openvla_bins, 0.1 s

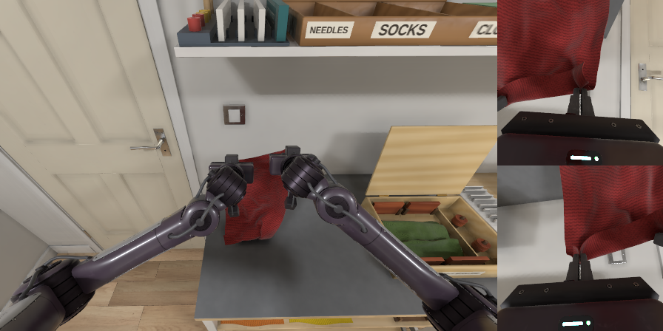R 110 -26 615, 1 -24 97, -100 -1 1, 2. L -42 -4 630, 1 -23 97, -100 -1 1, 2. Base. Head 0 42. Camera 1548, 0 -74 -67

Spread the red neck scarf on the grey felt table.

128 117 128 132 128 128 0 128 117 128 132 128 128 0 128 128 128 128 128
